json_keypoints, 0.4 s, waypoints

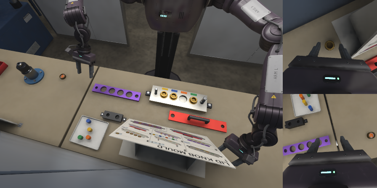R 423 -431 144, 49 -12 -86, -24 -97 0, 69. L 730 309 66, 38 -27 -89, -57 -82 0, 62. Base. Camera 825 -18 767, -45 -12 -88, -17 98 -4
{"right": {"points": [364.5, -416.7, 247.5, 434.2, -387.9, 144.0, 412.3, -474.7, 143.9]}, "left": {"points": [684.2, 341.4, 172.3, 706.5, 275.8, 66.1, 753.4, 343.2, 66.1]}, "base": [0.0, 0.0, 0.000]}

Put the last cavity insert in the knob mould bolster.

{"right": {"points": [364.6, -416.8, 247.4, 434.2, -388.1, 143.8, 412.4, -474.8, 143.7]}, "left": {"points": [685.6, 339.4, 143.0, 708.2, 273.7, 36.9, 755.3, 341.0, 37.0]}}
